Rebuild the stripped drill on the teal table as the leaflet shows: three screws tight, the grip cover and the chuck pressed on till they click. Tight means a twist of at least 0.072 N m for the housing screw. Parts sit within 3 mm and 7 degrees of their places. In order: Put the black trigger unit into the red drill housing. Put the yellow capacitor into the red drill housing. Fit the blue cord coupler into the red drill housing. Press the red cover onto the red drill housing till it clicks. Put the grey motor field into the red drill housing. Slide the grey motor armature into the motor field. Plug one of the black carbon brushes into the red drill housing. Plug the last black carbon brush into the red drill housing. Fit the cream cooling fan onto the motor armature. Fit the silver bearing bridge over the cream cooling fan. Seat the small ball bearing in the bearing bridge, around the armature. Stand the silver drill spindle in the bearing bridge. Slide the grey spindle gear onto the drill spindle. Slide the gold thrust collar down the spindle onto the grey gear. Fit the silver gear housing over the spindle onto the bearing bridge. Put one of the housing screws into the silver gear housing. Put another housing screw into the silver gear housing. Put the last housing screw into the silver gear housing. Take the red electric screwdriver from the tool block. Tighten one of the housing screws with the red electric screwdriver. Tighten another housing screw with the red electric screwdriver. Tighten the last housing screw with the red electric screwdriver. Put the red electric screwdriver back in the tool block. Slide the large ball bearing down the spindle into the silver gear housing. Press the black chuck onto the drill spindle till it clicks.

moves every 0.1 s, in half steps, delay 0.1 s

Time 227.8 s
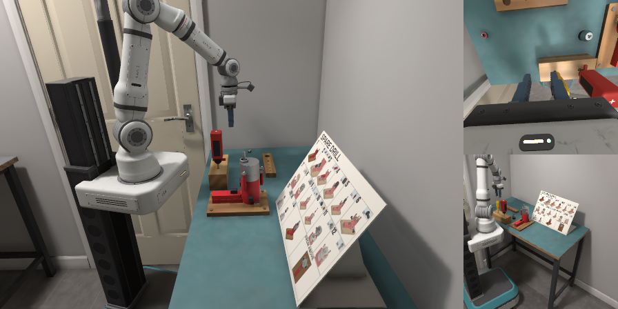C524 R498595545500600499497499400035e434481500

R550562612
R551566609
R550570607
R548580601
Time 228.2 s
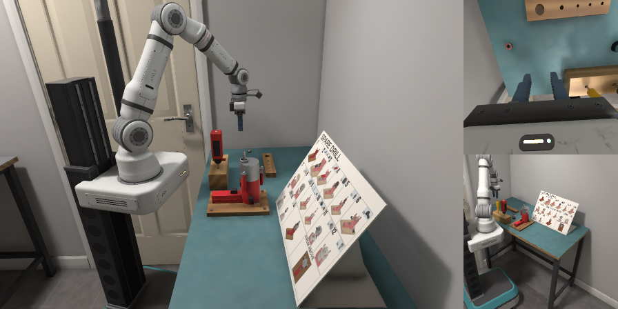C524 R506607564499600499497499400035e450492517

R544588592
R535600577
R528606560
R516594534
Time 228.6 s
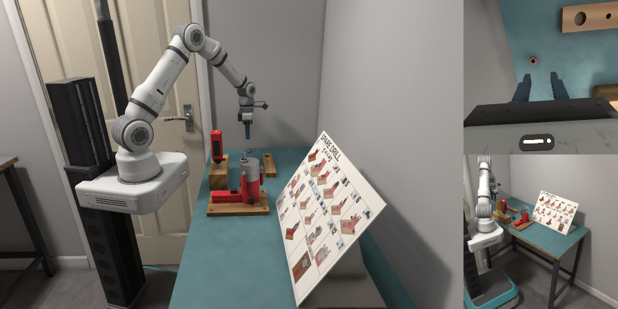C524 R514626581499600499497499400035e462508533

R508570514
R501536502
hold
hold
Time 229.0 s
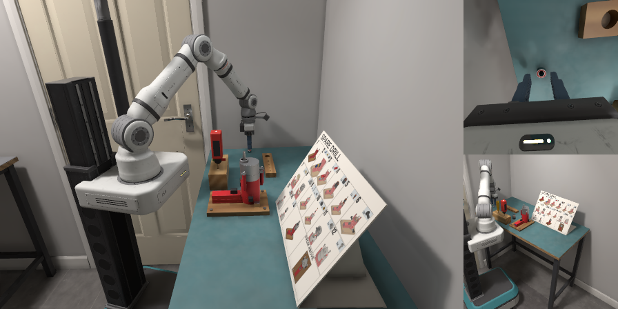C524 R515636583500600499498499400035e465514536

R502500499
R502502499
R501512497
R500522496
R501526497
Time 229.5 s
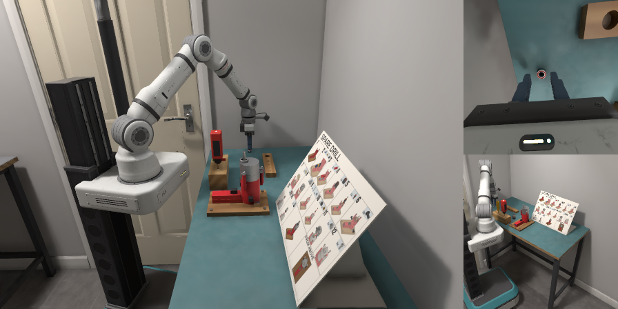C524 R515638582500600500498499400035e466515537

R502520499
R500510500
hold
hold
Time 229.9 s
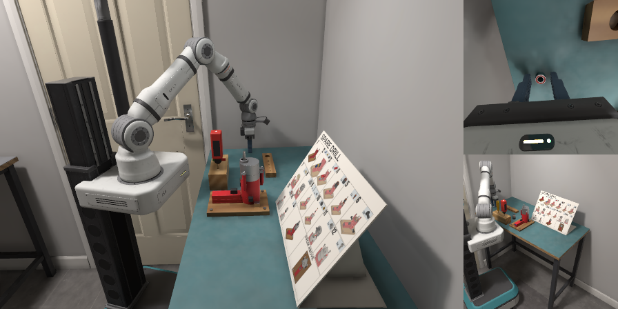C524 R515641582500600500497500400035e467516537

R500500500502500499478
hold
hold
hold
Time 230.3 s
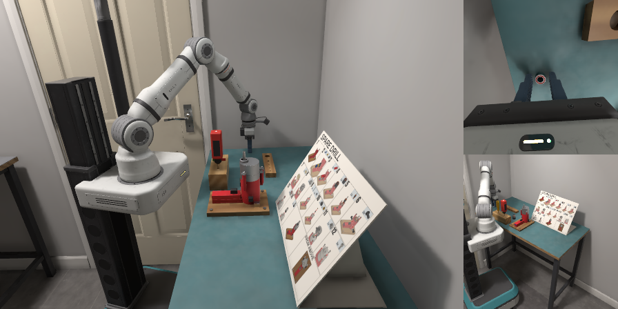C524 R515641582500600500498500400020e467516537

hold
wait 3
R500482496500500500492
R499460485
R495440457
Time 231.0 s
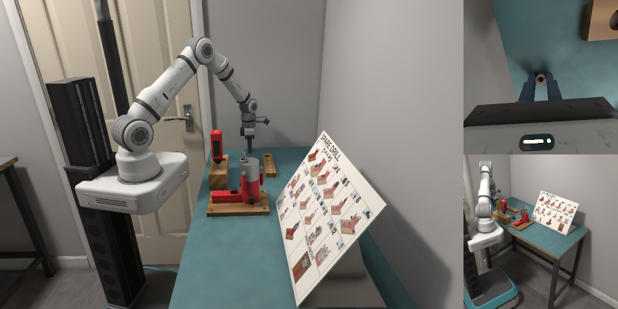C524 R515639582500600500498500400019e466513535

R491434425
R491436400
R489440388
R489446383
